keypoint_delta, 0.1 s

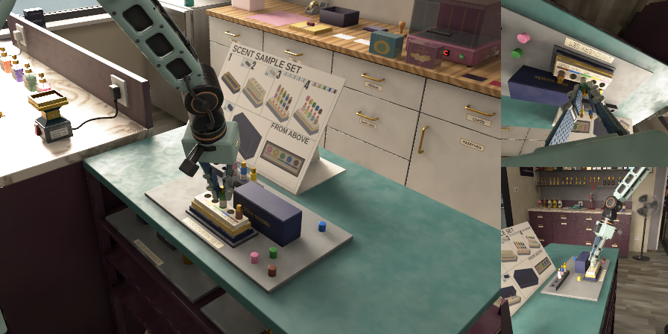R -57 546 848, 9 93 35, -98 2 20, 15. Camera 645, 0 50 87, 100 -1 0

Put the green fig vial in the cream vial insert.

R500505500492500502508500498
